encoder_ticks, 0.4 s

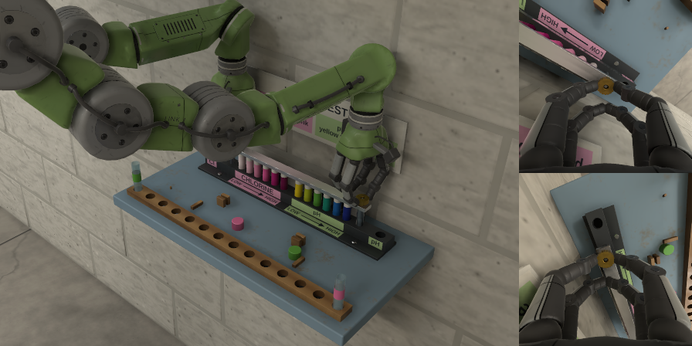R joints 15 38 19 41 138 122 -41, 637 -344 92, 0 1 -100, -96 28 1, 18, tips 18 -16 146, 18 17 146, -18 5 141, -18 -5 141. L joints -20 52 5 36 142 114 103, 647 -12 93, 0 0 -100, -51 86 0, 17, tips 18 17 146, 18 -16 146, -18 -5 142, -18 5 142. Torso joints 792. Base. Camera -230 -861 770, 63 56 -54, 66 -75 1
2217,2485,2264,2517,3619,3439,1586,18,18,-16,146,18,17,146,-18,5,141,-18,-5,141,1817,2641,2110,2455,3667,3347,3221,17,18,17,146,18,-16,146,-18,-5,142,-18,5,142,792,0,0,2048

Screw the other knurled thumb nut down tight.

2224,2565,2163,2521,3632,3413,2190,3,18,9,134,18,-19,127,-18,-16,129,-18,16,129,1800,2676,2121,2370,3693,3293,2634,3,18,-8,134,18,18,126,-18,18,128,-18,-18,128,792,0,0,2048
